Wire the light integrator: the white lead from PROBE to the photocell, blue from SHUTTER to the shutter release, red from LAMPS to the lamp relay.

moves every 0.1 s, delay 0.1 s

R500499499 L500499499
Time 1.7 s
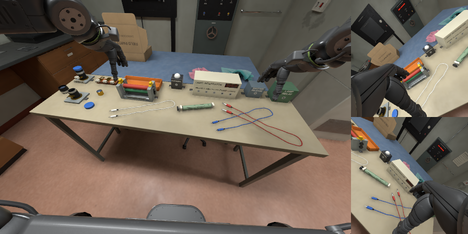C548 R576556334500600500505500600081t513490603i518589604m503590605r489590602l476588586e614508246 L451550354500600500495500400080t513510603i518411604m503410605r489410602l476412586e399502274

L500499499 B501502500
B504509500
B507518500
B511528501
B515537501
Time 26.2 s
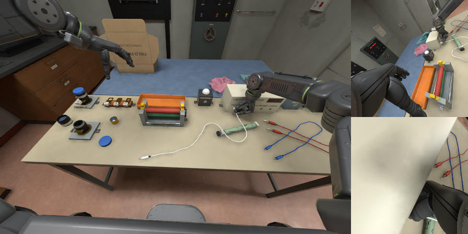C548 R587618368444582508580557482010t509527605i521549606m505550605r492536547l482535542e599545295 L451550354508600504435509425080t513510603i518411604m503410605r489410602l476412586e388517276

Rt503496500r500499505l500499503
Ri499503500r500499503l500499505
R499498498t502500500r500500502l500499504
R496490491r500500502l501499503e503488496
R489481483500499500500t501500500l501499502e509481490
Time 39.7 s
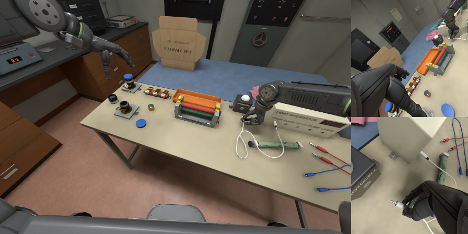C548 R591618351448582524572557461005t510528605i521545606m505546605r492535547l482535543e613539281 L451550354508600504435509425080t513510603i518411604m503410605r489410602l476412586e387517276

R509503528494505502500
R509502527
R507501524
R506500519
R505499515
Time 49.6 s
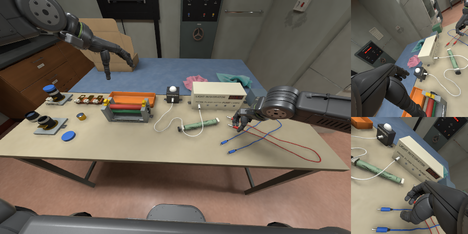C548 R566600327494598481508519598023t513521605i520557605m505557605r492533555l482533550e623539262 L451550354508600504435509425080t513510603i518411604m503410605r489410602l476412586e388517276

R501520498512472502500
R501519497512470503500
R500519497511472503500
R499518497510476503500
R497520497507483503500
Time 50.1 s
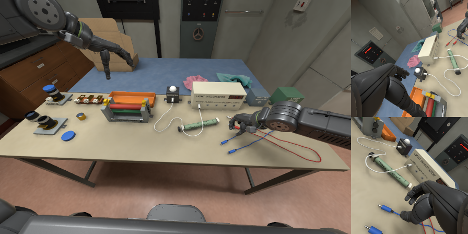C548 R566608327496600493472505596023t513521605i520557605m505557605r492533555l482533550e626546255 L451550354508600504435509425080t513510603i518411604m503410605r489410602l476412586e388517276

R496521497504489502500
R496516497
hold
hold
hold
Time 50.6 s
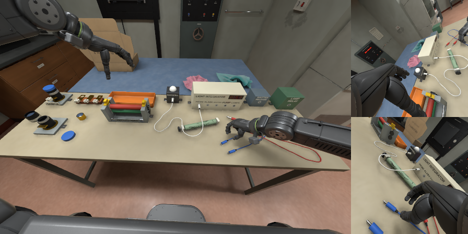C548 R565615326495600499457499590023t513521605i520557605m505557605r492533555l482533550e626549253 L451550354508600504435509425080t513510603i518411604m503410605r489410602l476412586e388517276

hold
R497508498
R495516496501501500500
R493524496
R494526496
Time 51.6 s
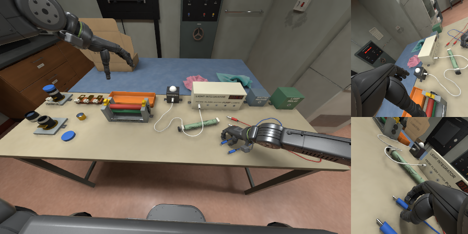C548 R563626325495600500458498591023t513521605i520557605m505557605r492533555l482533550e625552257 L451550354508600504435509425080t513510603i518411604m503410605r489410602l476412586e388517276

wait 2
R500501499
R500502499t500503500i500497500m500497500
Rt500505500i500495500m500495500
Ri500494500m500495500
R500503500t500506500i499494500m500495500
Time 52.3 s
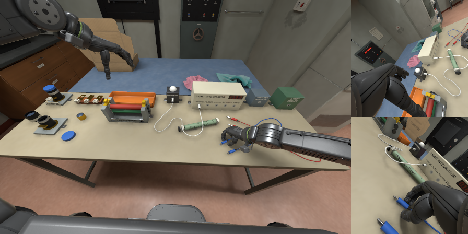C548 R563626325495600500458498591019t512522605i520553606m505554605r492533555l482533550e625552258 L451550354508600504435509425080t513510603i518411604m503410605r489410602l476412586e388517276

Rt500506500i499494500m500495500
Rt500507500i500494500m500495500
Rt500509499i500494500m500495500
Rt501511499i500494500m500495500
Rt501512499m500495500
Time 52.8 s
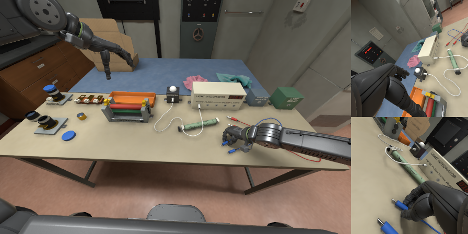C547 R563626326495600499458498591010t512524606i520545606m505546606r492533555l482533550e625552259 L451550355508600504435509425080t513510603i518411604m503410605r489410602l476412586e388517277

Rt501509498i499496498m500499499
Rt501515495i498494497m500497497r500501498l501500498
Rt502521492i498492496m499495496r500500497
R501502500
R501492502500502500500i498494497m500496498r500500498l501500498
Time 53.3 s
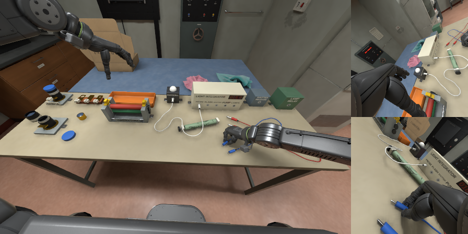C548 R563626326495600499458498591006t512525606i520543606m505544604r492534553l483533548e625552259 L451550355508600504435509425080t513510603i518411604m503410605r489410602l476412586e388517277

R501482505498505499500i498494497r500500498
R500476509494512498500
R498476512490520496500t505520494i498493497r500500498l500500498
R498481513486528495500
R498486514485532495500
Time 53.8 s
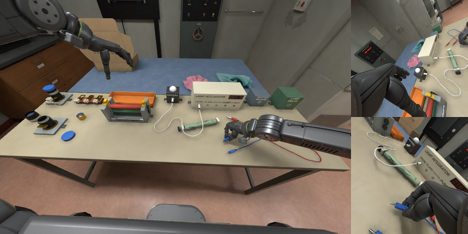C548 R563620328496600493471506596005t510526605i520543606m506545605r492534550l483533546e624550260 L451550354508600504435509425080t513510603i518411604m503410605r489410602l476412586e388517276

R499490514484534497500i498493497m499494497r500501498l500501498
R500492514485535498500
R500493513485535500500
R500494513486535501500t506520494i498493497r499501499l500501499
R500495513486535502500e481491527
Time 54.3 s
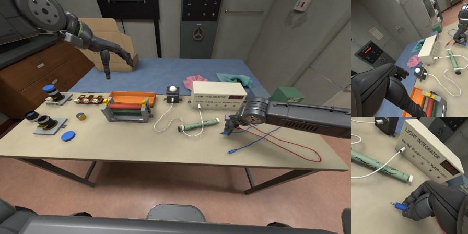C548 R563616333491596474517527595005t510526605i520543606m505545605r492534548l482534544e618546273 L451550354508600504435509425080t513510603i518411604m503410605r489410602l476412586e388517276

R501496513486535503500
R502496513486535505500
R502497512487535506500t507520493i497493496r500501499e486496518
R502497512488536507500e487492515
R502498512490536507500e489495513
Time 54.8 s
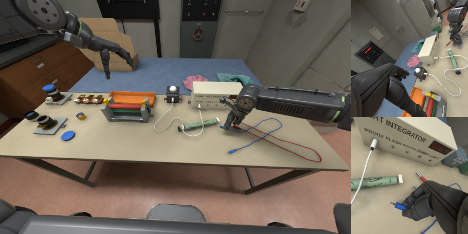C548 R562615338470589465555546570005t511526605i520543606m505545605r491536547l482535543e613544282 L451550354508600504435509425080t513510603i518411604m503410605r489410602l476412586e388517276

R502498512492537507500e491497510
R501498512495537506500e493500508
R501499512497537504500e494499506
R501499511498537502500e493498507
R501499511498537501500e491493508
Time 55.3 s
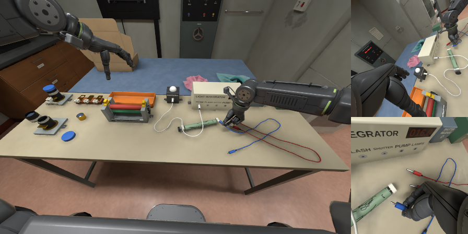C548 R562614344448583478576556531005t511526605i519543606m505545605r491536547l482535543e609542285 L451550354508600504435509425080t513510603i518411604m503410605r489410602l476412586e387517276

R500499512499537500500e489492510
R500499514499534500500e488493511
R499501516499530500500
R500503519499522500500
R500505520500515500500
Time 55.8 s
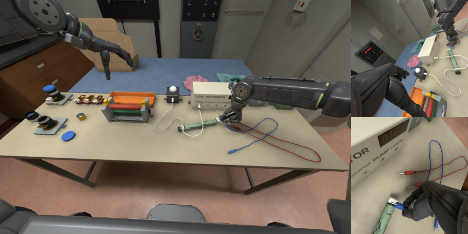C548 R562614350443582503582557493005t511526605i519543606m505545605r491536547l482535543e606540289 L451550354508600504435509425080t513510603i518411604m503410605r489410602l476412586e388517276

R500505515
hold
hold
R500499500
hold
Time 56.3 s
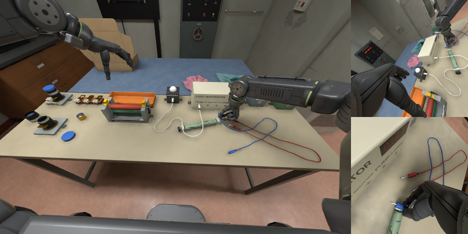C548 R562616355443582508581557485005t511526605i519543606m505545605r491536547l482535543e602541292 L451550354508600504435509425080t513510603i518411604m503410605r489410602l476412586e388517276

hold
R501502508497504500500
R502505516493507500500t508520493i499492496m499495498l500501500
R502507525491510501500e468508525
R502507530491510501500e462508526
R501505529
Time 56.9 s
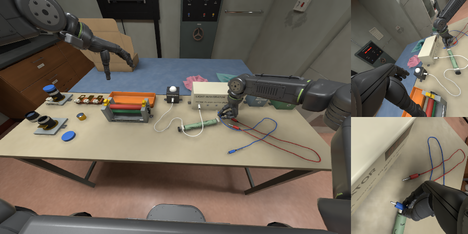C548 R563617360444582507579556477005t512526605i520543606m505545605r491536547l482535543e598543296 L451550354508600504435509425080t513510603i518411604m503410605r489410602l476412586e387517276

R501502527
R501500521t502521493m500493497
R501499516
R501499513
R500499510
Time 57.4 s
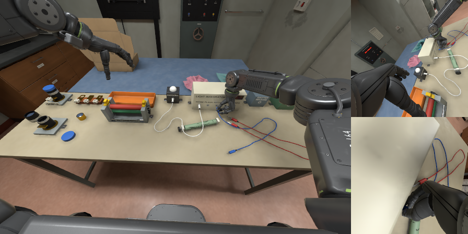C548 R563618370443582506577555469005t510526605i520542606m505545605r491536547l482536543e587546303 L451550354508600504435509425080t513510603i518411604m503410605r489410602l476412586e388517275

hold
R500499504
hold
hold
hold
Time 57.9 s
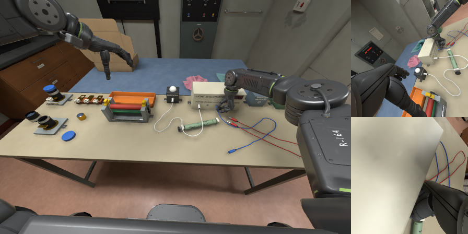C548 R564619373444582505578555469004t507528605i520542605m505546606r491536547l482536543e583548306 L451550354508600504435509425080t513510603i518411604m503410605r489410602l476412586e388517276

R499498502i497492497m499490495
hold
hold
R499498503
R499498504
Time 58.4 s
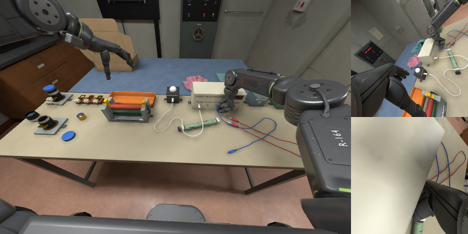C548 R563619373444582505578555469004t506529604i519542606m504547606r491536547l482536543e583548305 L451550354508600504435509425080t513510603i518411604m503410605r489410602l476412586e388517276

hold
Rt510518495m501488494
hold
hold
Rt511517495m498486493
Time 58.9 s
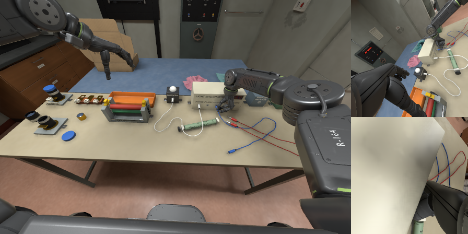C548 R563619373444582505578555469003t505530604i519542606m505549607r491536547l482536543e582549306 L451550354508600504435509425080t513510603i518411604m503410605r489410602l476412586e388517276

R500499500
Rt514517495i499495498
hold
Rt515519494
R500499501t515521493i499494497m500485492
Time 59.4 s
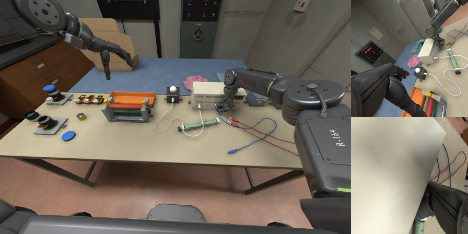C548 R563618374444582506578555470002t503529604i519540605m504548607r491536547l482536543e582549306 L451550354508600504435509425080t513510603i518411604m503410605r489410602l476412586e388517276

R500499503
R500499505t516518494i499496498m500486492
R499498507t515512497i500499500m501490495r500500501l500499501
R499499508t514510498i500501500r500499502e483502506 Le501499501
R499499508t511510498i499497499m501489495l501499502e483502507
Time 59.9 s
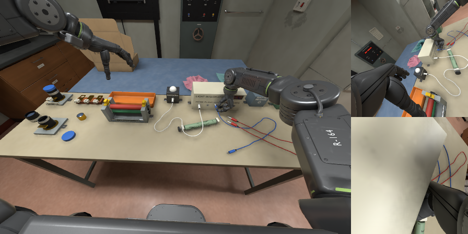C548 R563618375443582506578555470000t503532603i519539604m503550608r491536547l482535543e581550307 L451550354508600504435509425080t513510603i518411604m503410605r489410602l476412586e388517276

R500499506t510510498e486501506
R500499503t506509497m499491496e490501504
Rt505509497i500498499
Rt505510496i499497498m500492496l500500499
Rt505511496r500501499
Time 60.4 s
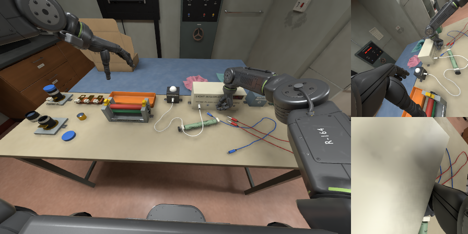C548 R563618377443582507577556470000t509537603i519538604m505544606r492535549l482534545e578549308 L451550354508600504435509425080t513510603i518411604m503410605r489410602l476412586e388517276

Rt504512495i499497498m500491495
Ri499496498
R500495494498497500500t504509496i499498499m499492496
R499491486498494499500t503502499i501503501m499497498r500500501l500500501
R497488482499487499500t503491501i502511502m499505500r500498505l500499505
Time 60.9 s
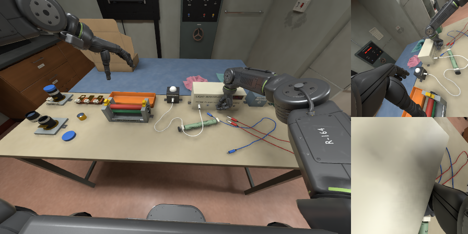C548 R563618377443582508577556470000t510538602i519537603m506545606r492536548l482534544e578549308 L451550354508600504435509425080t513510603i518411604m503410605r489410602l476412586e388517277

R496489481501478499500t503492502i502509502m499502500r500499504l500499504
R495490484503471497500t502489501i501510501m499506500
R494492488504467493500t501496501i500504500m500502500r500500502l500500501
R493493491505468488500t500493500i499507500m500507500l500500501
R491494493506469483500t500498500i499503500m500502500r500500502l500500501e493481499
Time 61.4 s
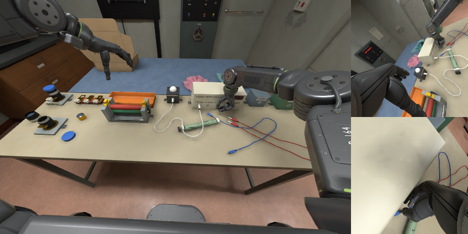C548 R562615371446584494584553494009t513528604i521549605m505550606r492535553l482533548e585542304 L451550354508600504435509425080t513510603i518411604m503410605r489410602l476412586e388517276

R491494493509471480500t500494500i500507500m500506499l501500501e491477500
R490495492511472479500i500505500m500504500r500500501
R491496492512472480500t500496501m500504500
R491497492513473481500r500499501l500500501e498486497
R491498493514475483500e501491497
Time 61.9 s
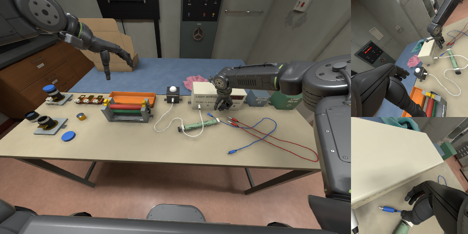C548 R559613368474596488589529535022t513522604i520557605m505557605r492534555l482533549e583533303 L451550354508600504435509425080t513510603i518411604m503410605r489410602l476412586e388517275

R491499493514479485500e502496498
R491502495512483488500e502501499
R492505496510488491500e500506502
R494506498e500508502
R496505498504496497500
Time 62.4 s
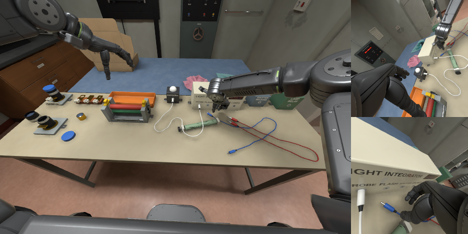C548 R556613366495600499580505560024t513521605i520557605m505557605r492534556l482533550e583531302 L451550354508600504435509425080t513510603i518411604m503410605r489410602l476412586e388517276

hold
hold
R501499499500500500500
hold
hold
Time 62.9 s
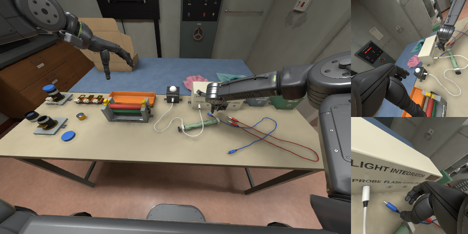C548 R555615366499600503577499564024t513521605i520557605m505557605r492534556l482533550e583532302 L451550354508600504435509425080t513510603i518411604m503410605r489410602l476412586e388517276

R499508501500499501500
R497517503501497501500
R496524504501496501500e497522507
R497526504501496500500e501526505
R498524502
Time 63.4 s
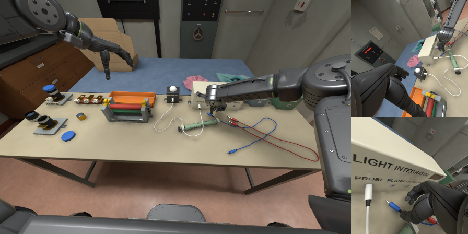C548 R554619367498600503575499566024t513521605i520557605m505557605r492534556l482533550e583535303 L451550354508600504435509425080t513510603i518411604m503410605r489410602l476412586e388517276

R499520500
R500513499
hold
hold
hold
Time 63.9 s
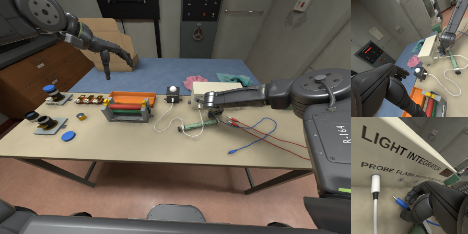C548 R554626368498600504574499567024t513521605i520557605m505557605r492534556l482533550e583542305 L451550354508600504435509425080t513510603i518411604m503410605r489410602l476412586e388517275

hold
hold
hold
R502500499
Rt500500499
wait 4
R499501499t500500501
R499502498t500501501i500497500m500497500
Rt500504500i500495500m500495500
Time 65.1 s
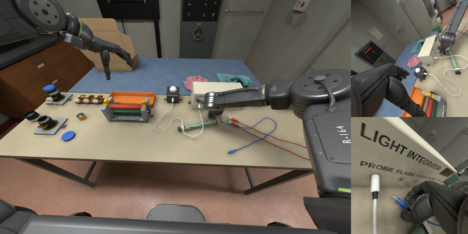C548 R554627368498600504574499567023t513521604i520557605m505557605r492534556l482533550e583542305 L451550354508600504435509425080t513510603i518411604m503410605r489410602l476412586e388517276

Rt500505500
R500502499i500495500m500495500
Rt500504500i500495500m500495500
Rt500505500i500495500m500495500
Rt500506500i500495500m500495500
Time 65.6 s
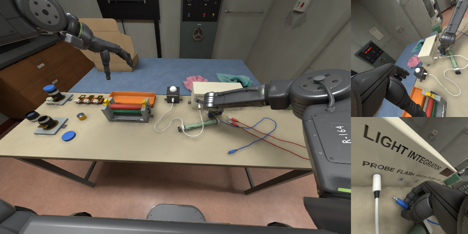C548 R554627368498600504574499568013t512524605i520550605m505549605r492534556l482533550e583542305 L451550354508600504435509425080t513510603i518411604m503410605r489410602l476412586e388517276

Rt500507500i500495500m500495500
Ri500497500m500495500
Rt501507498i499497499m500499499
Rt501513496i498495498m500497498r500500498l500500499
Rt502518493i498493497m499495496l500500498
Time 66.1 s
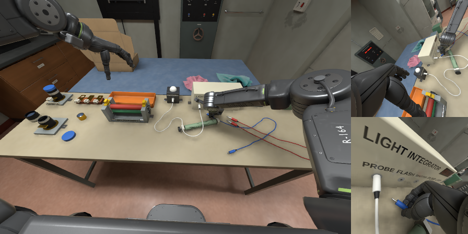C548 R554626368498600504574499568007t512526606i520546606m505546606r492534556l482533550e583542305 L451550354508600504435509425080t513510603i518411604m503410605r489410602l476412586e388517276

R501501499500501500500t502519494m499494497r500500497l501500498
R502494499499502501500i498491497m499493497l501500498
R503486499497504504500r500500498l501500498
R504481498493509508500r500500498l500500498
R505481497488514513500t502518494m500492496r500500498l500500498
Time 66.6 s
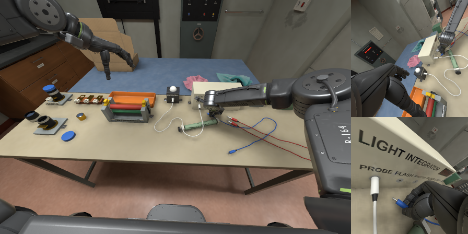C548 R554625368496600502575502566005t512529605i519547606m504546606r492534552l483533547e583542304 L451550354508600504435509425080t513510603i518411604m503410605r489410602l476412586e388517275

R506483496486519517500
R507486495485522519500i499490496r500500498l500500498
R508488494486524521500e511505495
R509490492487525521500e512504494
R510492490489526522500r500501498l500501499
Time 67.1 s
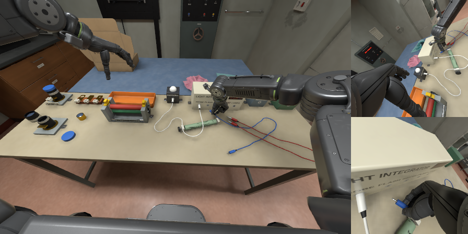C548 R555619366471595489586531540005t512528605i521547606m505546606r492533549l482533544e587541302 L451550354508600504435509425080t513510603i518411604m503410605r489410602l476412586e388517275

R511493489491526522500
R512494487493528518500
R512494486495529514500
R512495485497528508500
R512498486498525504500m500491496r499501499l500501499
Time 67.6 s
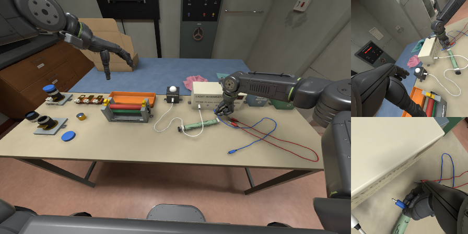C548 R558616362445583496583555504005t512528605i521546606m505546606r492534548l482534544e595543298 L451550354508600504435509425080t513510603i518411604m503410605r489410602l476412586e388517275

R512502491498519501500
R512505497498514500500
R509505500
hold
hold
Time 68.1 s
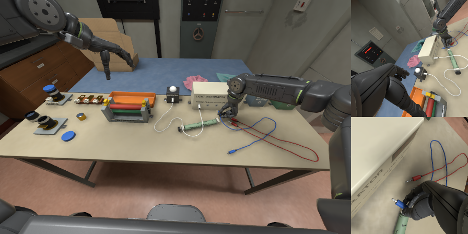C548 R563617360443582507581557484005t512528605i521546606m505546606r491535547l482535543e599544295 L451550354508600504435509425080t513510603i518411604m503410605r489410602l476412586e388517276

hold
hold
R500501505499500500500
R500502511497499500500e485502510
R500503517496499501500e477502516
R500503519496499501500e473503519
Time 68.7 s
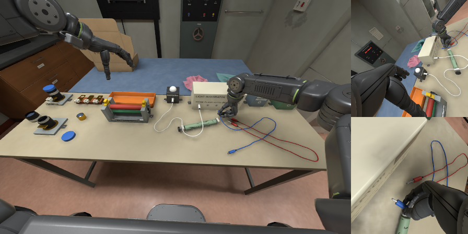C548 R563618362443582505581557483005t512528605i521546606m505546606r491535547l482535543e598545296 L451550354508600504435509425080t513510603i518411604m503410605r489410602l476412586e388517276

R500502518e476503515
R500500515
R500499513
R500499512
R501499511
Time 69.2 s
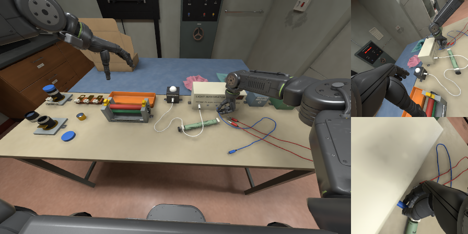C548 R563618369443582502580557482005t512528605i521546606m505546606r491535547l482535543e590546302 L451550354508600504435509425080t513510603i518411604m503410605r489410602l476412586e388517275

R500499510
hold
R500499503
hold
hold
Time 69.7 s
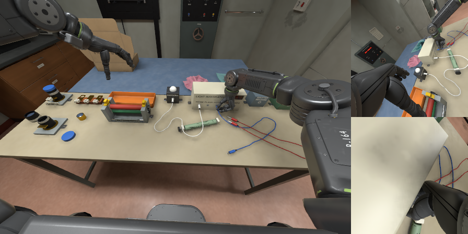C548 R563618372443582502580557482005t511529605i521546606m505546606r491535547l482535543e586547304 L451550354508600504435509425080t513510603i518411604m503410605r489410602l476412586e388517276

hold
R500499503t503520493i497490496m499490495r500501500
R500499505t504521492i497489496
R500499507
R499499508
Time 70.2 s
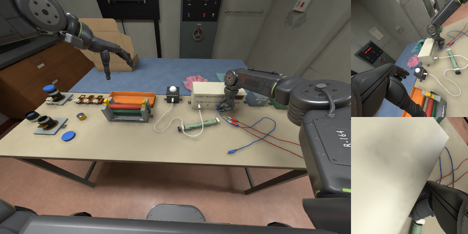C548 R563618373443582502580557482005t511529605i520546606m504546606r491536547l482535543e585548304 L451550354508600504435509425080t513510603i518411604m503410605r489410602l476412586e388517276

R499499508
R499499509
hold
R499499507m501488494
hold
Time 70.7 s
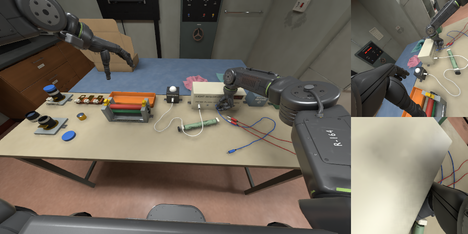C548 R563618376443582502580557481005t509529605i520547606m504547606r491536547l482535543e581550307 L451550354508600504435509425080t513510603i518411604m503410605r489410602l476412586e388517277

hold
hold
hold
R500499500
R501500496
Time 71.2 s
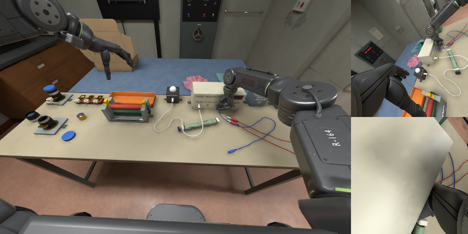C548 R563618376443582502580556481005t508529604i520546606m508548607r491536547l482535543e581550307 L451550355508600504435509425080t513510603i518411604m503410605r489410602l476412586e388517277

R501500494
R500500494t505516495i498492497m497490495
Rt501506499i499497499m498497499
Rt499500500i500501500m500501500
R500499496t499500499i500502500m500502500
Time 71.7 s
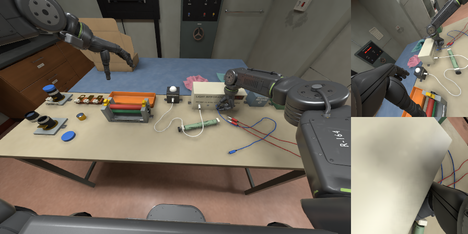C548 R564618374443582502580557481006t510528605i520546606m508547607r491536547l482535543e584549304 L451550354508600504435509425080t513510603i518411604m503410605r489410602l476412586e388517275

Rt499499499i500502500m501502500
Ri500503500m501502500
Rt500495500i499507500m500506500r500499501l500499501
Rt501494500i499509500m499508499r500498503l500500502
Rt502496500i500506499r500499505l500499503
